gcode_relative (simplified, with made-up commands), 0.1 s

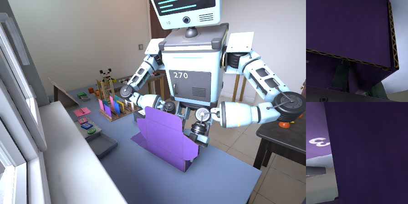R 440 -77 48, 83 -11 -55, 15 99 2, 2. L 463 136 38, 55 -11 -83, 16 99 -2, 23. Base. Camera 944 280 552, -76 -51 -41, -53 85 -7

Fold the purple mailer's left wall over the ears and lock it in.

T1 G91 G1 X0.0 Y0.0 Z0.0 A0.0 B0.0 C0.0 S0.3
T2 G91 G1 X0.1 Y1.1 Z1.3 A0.0 B0.0 C0.0 S0.0
